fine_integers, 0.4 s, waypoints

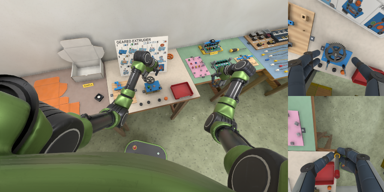R 659 -376 135, -4 -2 -100, -82 -57 5, 5, tips 0 -12 145, 12 11 146, -12 10 146. L 615 81 140, -1 1 -100, 67 -75 -2, 79, tips 0 49 146, 12 -47 147, -12 -48 147. Base. Head 13 63. Camera 97 12 861, 44 10 -89, 22 -98 0
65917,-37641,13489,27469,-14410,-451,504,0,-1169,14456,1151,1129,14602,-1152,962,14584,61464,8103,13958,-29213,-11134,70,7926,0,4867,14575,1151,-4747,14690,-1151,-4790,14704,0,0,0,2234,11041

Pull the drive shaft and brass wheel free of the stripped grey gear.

65862,-37402,13572,27466,-14379,-430,0,0,-735,14270,1152,620,14383,-1151,552,14389,61505,8336,13887,-29218,-11136,73,7968,0,4894,14574,1152,-4752,14685,-1151,-4827,14703,-3,0,-1,2234,11041
